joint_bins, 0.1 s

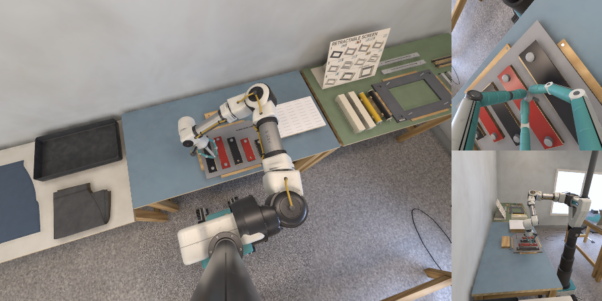R joints 93 15 -122 105 101 -79 65, 412 -73 70, -28 -33 -90, 88 28 -38, 9, tips 0 -6 196, 13 3 198, -13 4 198. Torso joints 502. Base. Camera 30 -21 1141, 34 -11 -93, -30 -95 0

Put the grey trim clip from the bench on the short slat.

125 129 125 119 136 116 110 0 128 128 128 128 128 128 128 128 128 127 128 128 128
